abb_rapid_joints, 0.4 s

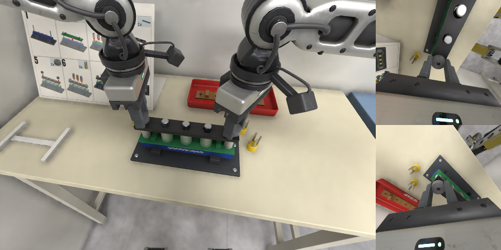R joints 96 35 -87 119 -82 93 -143, 350 -93 974, 0 0 -100, -73 68 0, 29. L joints 129 28 -126 114 -62 65 158, 381 109 973, 0 0 -100, -100 1 0, 29. Torso joints 380. Base. Head 1 49. Camera 118 1 1250, 65 1 -76, 1 -100 0
T_ROB_R: MoveAbsJ [96.2,35.2,-86.7,119.4,-82.3,93.4,-142.7], vmax, fine, tool0;
T_ROB_R: g_MoveTo 28.7;
T_ROB_L: MoveAbsJ [129.1,28.3,-126.1,113.9,-62.2,65.0,158.0], vmax, fine, tool0;
T_ROB_L: g_MoveTo 29.5;
Set_torso [380.0];
Set_base [0.0,0.0,0.0];
Set_head [0.8,49.1];

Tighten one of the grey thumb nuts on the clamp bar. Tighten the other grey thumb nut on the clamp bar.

T_ROB_R: MoveAbsJ [98.4,35.2,-89.1,119.4,-81.3,91.7,-92.2], vmax, fine, tool0;
T_ROB_R: g_MoveTo 0.7;
T_ROB_L: MoveAbsJ [123.1,31.5,-118.8,113.9,-67.3,70.9,110.2], vmax, fine, tool0;
T_ROB_L: g_MoveTo 1.4;
